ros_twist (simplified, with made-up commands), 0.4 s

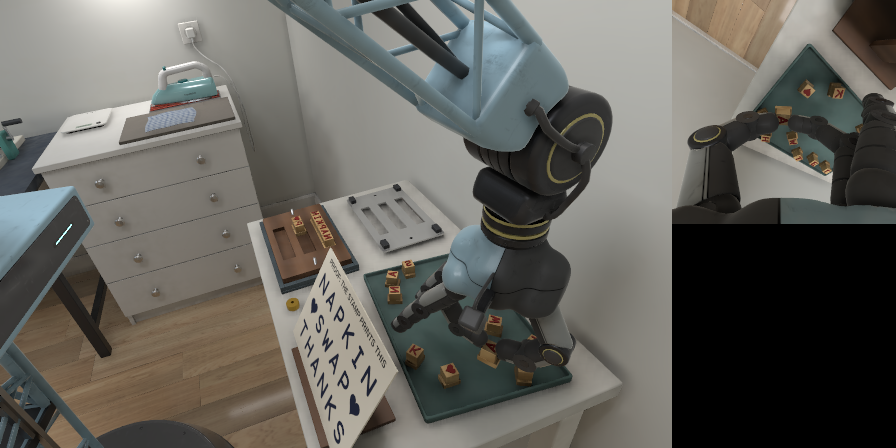R 749 -90 78, -2 2 -100, -71 70 3, 10, tips 0 -19 158, 30 108 170, 0 15 160, -30 107 170. Base. Camera 583 -400 502, 1 82 -57, 99 -9 -12

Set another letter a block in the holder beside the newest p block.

twist: {linear: {x: -0.071, y: 0.221, z: 0.016}, angular: {x: 0.07, y: 0.05, z: -1.13}}
gripper: {position: 0.000}
thumb: {thumb_x: 0.000, thumb_y: 0.000, thumb_z: 0.000}
index: {index_x: 0.000, index_y: 0.005, index_z: -0.003}
middle: {middle_x: 0.000, middle_y: 0.000, middle_z: 0.000}
ring: {ring_x: 0.000, ring_y: -0.017, ring_z: 0.010}
cmd_vel: {linear: {x: 0.000, y: 0.000}, angular: {z: 0.000}}
